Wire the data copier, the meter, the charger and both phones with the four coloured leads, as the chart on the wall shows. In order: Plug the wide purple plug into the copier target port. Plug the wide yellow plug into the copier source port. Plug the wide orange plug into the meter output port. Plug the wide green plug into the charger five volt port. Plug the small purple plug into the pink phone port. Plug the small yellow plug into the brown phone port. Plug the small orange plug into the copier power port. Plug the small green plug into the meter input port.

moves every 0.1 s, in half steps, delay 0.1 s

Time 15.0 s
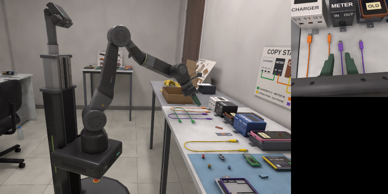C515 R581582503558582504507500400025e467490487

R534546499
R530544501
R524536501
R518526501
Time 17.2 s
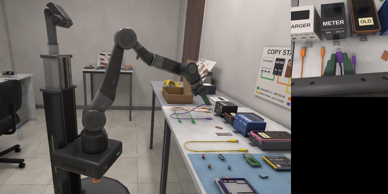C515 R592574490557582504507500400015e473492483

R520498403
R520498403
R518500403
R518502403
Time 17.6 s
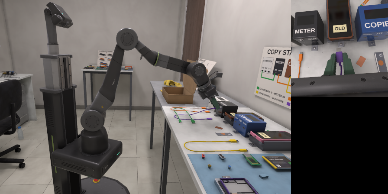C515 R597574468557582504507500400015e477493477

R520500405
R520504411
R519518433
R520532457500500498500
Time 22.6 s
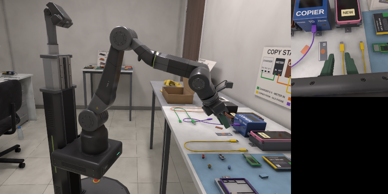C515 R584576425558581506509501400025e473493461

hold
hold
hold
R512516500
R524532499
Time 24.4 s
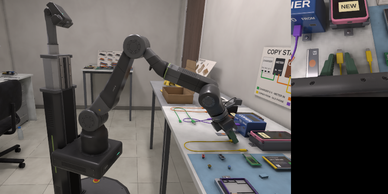C515 R596592425558581506509501400025e488500458

hold
hold
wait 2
R498472500
R498444500
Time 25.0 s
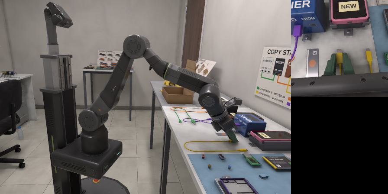C515 R596590425558581506509500400015e488500459

R498426504
R503424514
R516442543500502500500
R527470565
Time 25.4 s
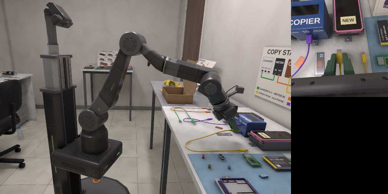C515 R598576429558581505508501400015e483497462

R531504563498502498500
R530530545
R523540523
R516536509
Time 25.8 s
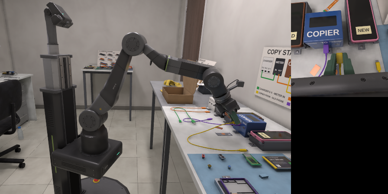C515 R604579439558581504507499400015e488499465

R508522502
hold
hold
hold
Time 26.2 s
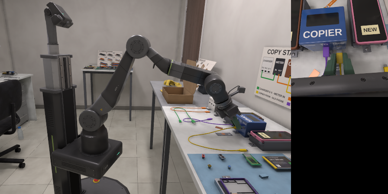C515 R606583439559581504507500400015e490501465

R506498500500500502500
R516498501
R520500501500500502500
R520500501
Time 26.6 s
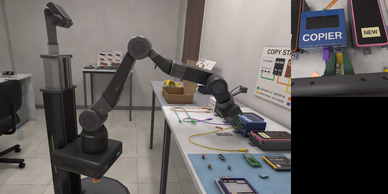C515 R609583439557582504507500400015e493502465

R522502503
R526504503
hold
hold
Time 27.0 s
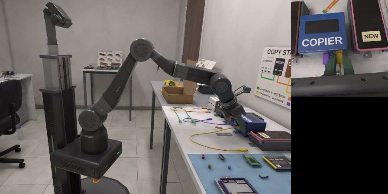C515 R610583439556583504507500400015e495504465

R506500500
R498498500
R496496500
hold
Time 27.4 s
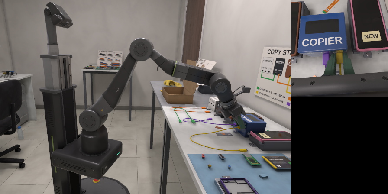C515 R610583439557582504507500400015e494503465

hold
R498496502500500500510
hold
hold
hold
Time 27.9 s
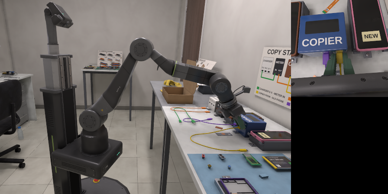C515 R610583439557582504507500400015e494503465

hold
hold
R490486500
R480462501
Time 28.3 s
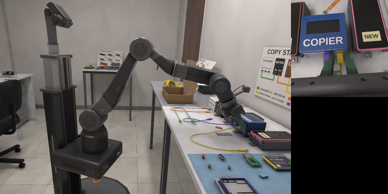C515 R610582440557582504507500400025e493502465

R469448523500498498500
R463458561500494498500
R464474589500492500500
R470492603500492500500
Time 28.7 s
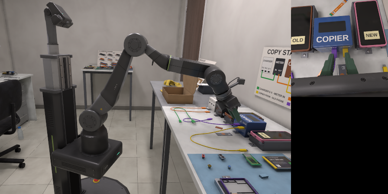C515 R603573451558582506511500401025e483497470

R474500607500492500500
R474502607502490500500
R474502605502490500500
R472502607500490500500
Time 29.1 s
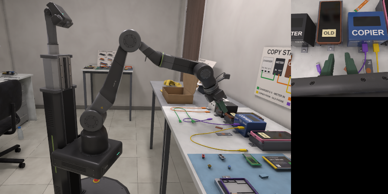C515 R598574475557581510517500402025e478494478

R472502607500490500500
R472502607500492500500
R474504607502492500500
R474502607502490498500
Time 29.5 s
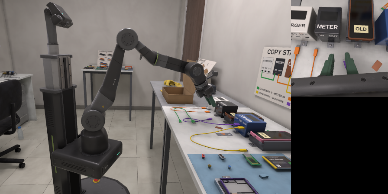C515 R593575496556582513523500403025e474492485

R472502603500490498500
R472502603500490500500
R476500591502492500500
R481500569502494500500
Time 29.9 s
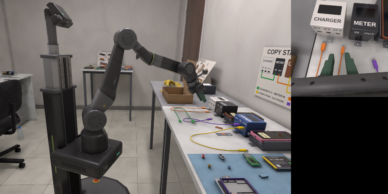C515 R588576519556581517530500405025e471493491

R488500542
R493500516500498500500
hold
hold
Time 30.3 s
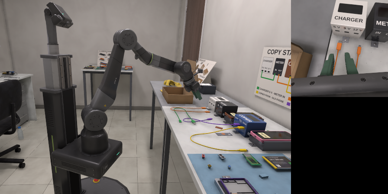C515 R586576527555581518532500405025e471493493

R500498498
R506506502500500500503
R514522507
R524538511500502500504
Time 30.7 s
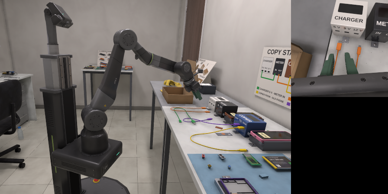C515 R587578527555581518532500405025e473494494

R529546513
R531548513
R528542511
R522532507
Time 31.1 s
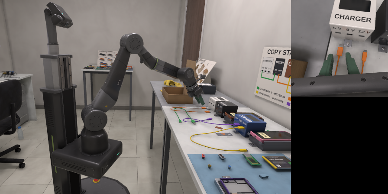C515 R594588530555582518531499405029e482499498

R514522503
R508512500
R502504500
hold
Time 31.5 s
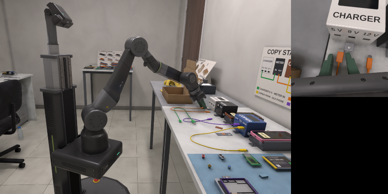C515 R597592531555581518531500405029e485501500

hold
R498496500502500498471
hold
R498498498500500500500
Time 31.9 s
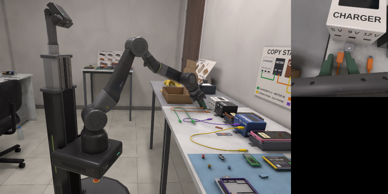C515 R597592531556581518531500405029e485501499

hold
hold
hold
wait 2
R490474490
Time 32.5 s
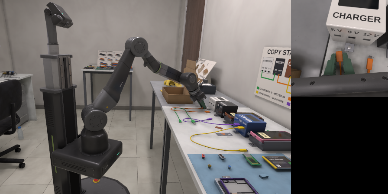C515 R597592531556581518531500405015e485501499

R485446479
R481428469500502500500
R484428457500504500500
R493440434500512500500
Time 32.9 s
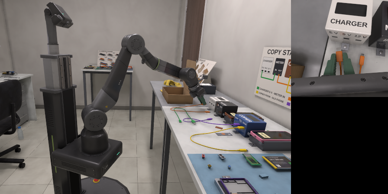C515 R594581526556581518530500405015e478496494

R506458412500518500500
R516480401500522500500
R522498399500524500500
R523518417500520500500
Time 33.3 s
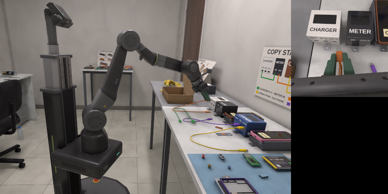C515 R596574507558581510517500401015e477494488

R524532443498514500500
R521540471498508500500
R516538489
R508522496500502498500
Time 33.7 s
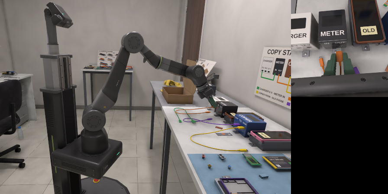C515 R601582496558581504508500400015e483497487

hold
R498498500
R498498500
hold
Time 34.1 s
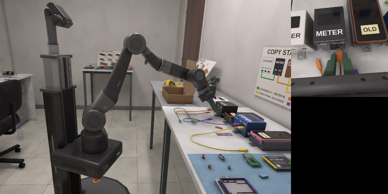C515 R602583496559581504507500400015e484498488

R504498500
R512498500
R518498501
R518500501
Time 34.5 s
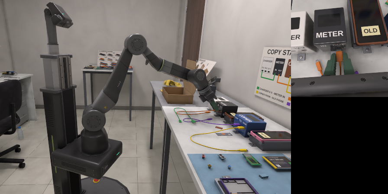C515 R604583496558581504507500400015e486499488

R520502501
R524504501
hold
R516504501
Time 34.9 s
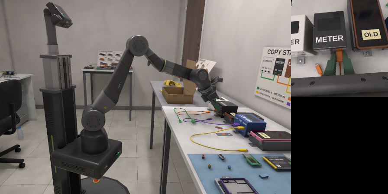C515 R605583496557582504507500400015e488500488

hold
hold
R510502500
R504500500
R498498500
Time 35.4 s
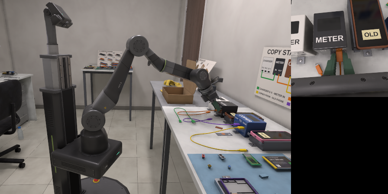C515 R605583496558581504507500400015e487500488

R494496500
R492496500
hold
hold
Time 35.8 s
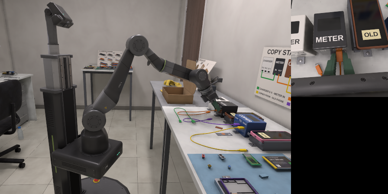C515 R605583496559581504507500400015e486499488

R494496500500500502510
hold
hold
hold
hold
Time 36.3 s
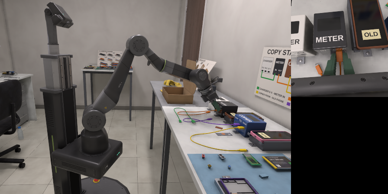C515 R605583496558581504507500400023e486499488

hold
R490486498
R480460495
R466448491502514498500
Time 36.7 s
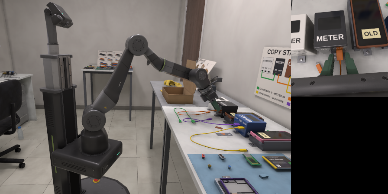C515 R604581496558581504507500400025e483497487

R455456484502536500500
R453474480500550502500
R457492478500556502500
R459502478500558500500
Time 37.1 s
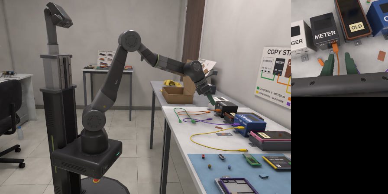C515 R595573493556582488479501402025e476494488

R459504478500558500500
R457502478502558500500
R457502478502558500500
R455502480500558502500
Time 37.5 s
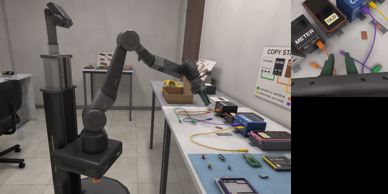C515 R585574488544582464435501424025e475494490

R455504480500558502500
R455504482502558500500
R455502482502560500500
R455502482500558502500
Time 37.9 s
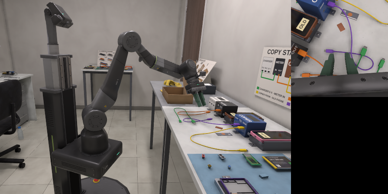C515 R576575485527583450411502455025e478496493

R455504484500556502500
R459502486502550502500
R468500489502538502500
R480500493500524500500
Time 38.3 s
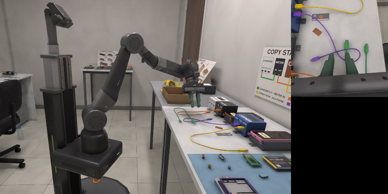C515 R567576482505583445400501493025e481497494

R490500496
hold
hold
hold
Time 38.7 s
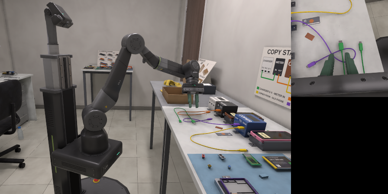C515 R566576481501583444400501500025e481497494

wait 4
R495516486500498500500
R493532472500494500500
R493542464500492500500
R494546462500492500500
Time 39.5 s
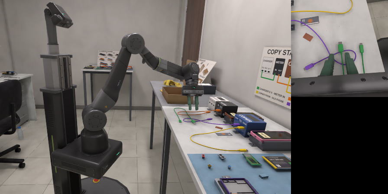C515 R565582476503583444400500496025e481497492

R495546466
R497540472502498500500
R499528478
R499518484
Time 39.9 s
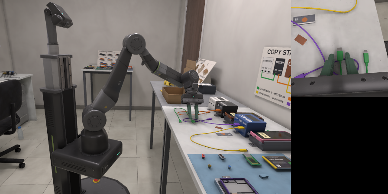C515 R565591471503583445400500494025e483498491

hold
R498502498
hold
R498498500500500500475
hold
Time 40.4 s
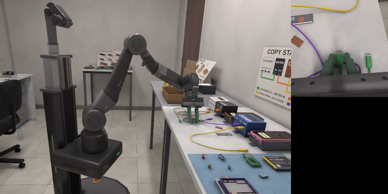C515 R565593469503583445400500494025e484498490

hold
hold
hold
hold
hold
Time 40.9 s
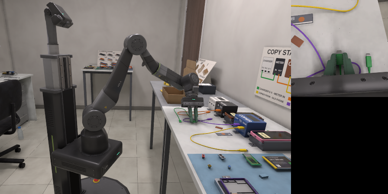C515 R565593469503583445400500494015e484498490

hold
R498472498
R498446500
R502428504500494500500
R509424512498486500500
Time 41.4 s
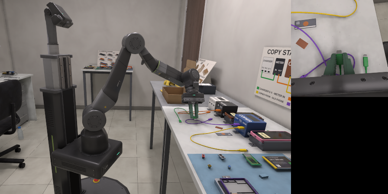C515 R565583470505583445400500492015e480496489

R521440531500472498500
R532464549500456500500
R540482560500448500500
R541494562500446500500
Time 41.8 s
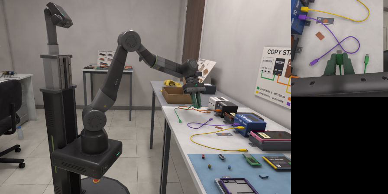C515 R573574481523583449409500459015e476494491

R541498562500446498500
R539500564500446498500
R539500564500444500500
R539500564502444500500
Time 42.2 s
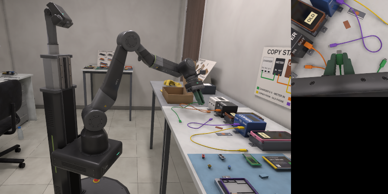C515 R581574494540583460430499429015e475495493

R537498564502446500500
R537498564502446498500
R537498566502446498500
R535498566500446500500
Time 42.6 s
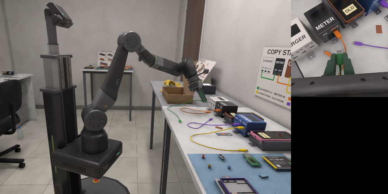C515 R590574508552583480465500406015e477496495

R535500564500446500500
R531500561502450500500
R524502553502462500500
R514508547500474500500
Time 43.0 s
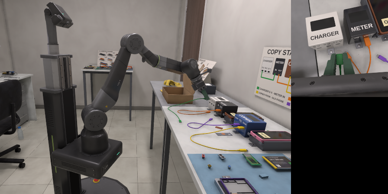C515 R598575522555583500500500400015e481498497

R506514538500484498500
R503516532
R499520530500498500500
R499520530
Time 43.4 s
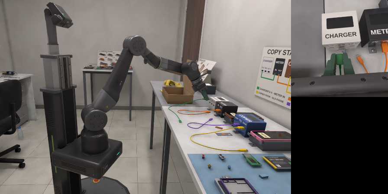C515 R599579530556583504507500400015e483500501

R497522522
R497524514
R498514508
R498504502
